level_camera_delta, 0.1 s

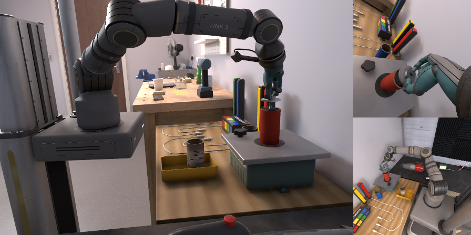R 263 133 697, 0 100 0, 64 0 77, 11, tips 15 22 91, 14 54 92, 5 37 53. Base. Camera 365, -1 24 97, 100 5 0

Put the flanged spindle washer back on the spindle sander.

R500506500500500500489t500505498i501494497m500500500 B500500500
